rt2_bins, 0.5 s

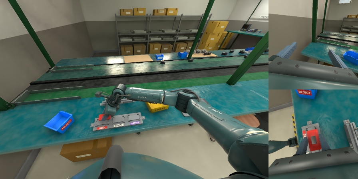R 450 106 69, 1 53 -85, 100 -2 0, 39. L 167 659 240, 93 35 -9, 33 -93 -19, 110. Base. Head -10 40. Camera 113 -15 534, 75 -14 -64, -18 -98 0

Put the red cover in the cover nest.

0 126 136 119 128 128 128 177 128 128 128 128 128 128 0 128 128 128 128 128
